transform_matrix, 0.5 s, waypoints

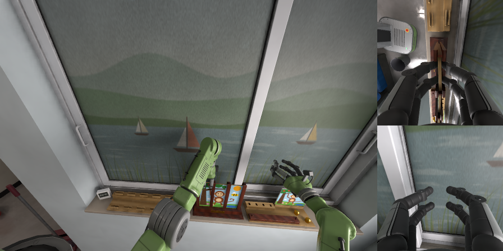R 701 -275 1265, 94 33 0, 33 -94 0, 25, tips 19 -21 146, 18 20 146, -18 20 146, -18 -20 147. L 598 63 1133, 3 1 -100, 98 20 3, 1, tips 19 7 147, 18 -10 147, -18 -8 147, -18 9 147. Base. Camera 123 25 1725, 86 25 -45, 28 -96 0
right matrix: 0.001 0.330 0.944 0.701 0.001 -0.944 0.330 -0.275 1.000 0.000 -0.001 1.265; gripper: 0.025; thumb: 0.019 -0.021 0.146; index: 0.018 0.020 0.146; middle: -0.018 0.020 0.146; ring: -0.018 -0.020 0.147
left matrix: -0.203 0.979 0.031 0.598 0.979 0.203 0.012 0.063 0.006 0.033 -0.999 1.133; gripper: 0.001; thumb: 0.019 0.007 0.147; index: 0.018 -0.010 0.147; middle: -0.018 -0.008 0.147; ring: -0.018 0.009 0.147
base: 0.000 0.000 0.000

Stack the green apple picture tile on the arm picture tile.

right matrix: -0.005 0.321 0.947 0.701 -0.003 -0.947 0.321 -0.275 1.000 -0.001 0.005 1.264; gripper: 0.024; ring: -0.018 -0.020 0.146
left matrix: -0.204 0.978 0.033 0.599 0.979 0.204 0.012 0.063 0.005 0.035 -0.999 1.126; gripper: 0.000; thumb: 0.019 0.001 0.145; index: 0.018 -0.002 0.144; middle: -0.018 -0.001 0.144; ring: -0.018 0.003 0.144
base: 0.001 0.000 0.000
